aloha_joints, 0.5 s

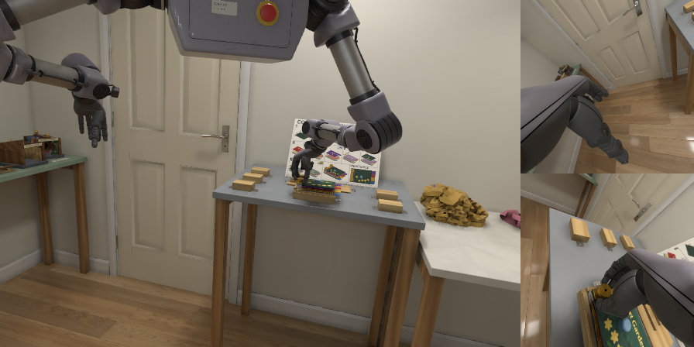R joints -22 26 113 30 -53 -11, 362 -350 77, 0 -1 -100, 95 32 -1, 28, tips 15 25 124, 22 68 125, 5 68 125, -11 40 66, -27 38 59. L joints -49 55 142 4 -54 53, 291 342 216, 0 0 -100, -100 0 0, 96, tips 15 12 123, 26 -105 124, 5 -106 125, -16 -106 122, -40 -102 103. Torso joints 757. Base. Camera -815 146 400, 93 -26 -24, -26 -96 7
[-0.860, 0.960, 2.484, 0.066, -0.950, 0.921, 1.00, 0.015, 0.012, 0.123, 0.026, -0.105, 0.124, 0.005, -0.106, 0.125, -0.016, -0.106, 0.122, -0.040, -0.102, 0.103, -0.383, 0.459, 1.976, 0.528, -0.923, -0.194, 0.29, 0.015, 0.025, 0.124, 0.022, 0.068, 0.125, 0.005, 0.068, 0.125, -0.011, 0.040, 0.066, -0.027, 0.038, 0.059, 0.757, 0.000, 0.000, 0.000]

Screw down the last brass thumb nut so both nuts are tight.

[-0.865, 0.967, 2.484, 0.060, -0.947, 0.931, 1.00, 0.015, 0.012, 0.123, 0.026, -0.105, 0.124, 0.005, -0.106, 0.125, -0.016, -0.106, 0.122, -0.040, -0.102, 0.103, -0.090, 0.592, 1.730, 1.216, -1.457, -1.341, 0.30, 0.015, 0.025, 0.124, 0.022, 0.068, 0.125, 0.005, 0.068, 0.125, -0.011, 0.040, 0.066, -0.027, 0.038, 0.059, 0.757, 0.000, 0.000, 0.000]
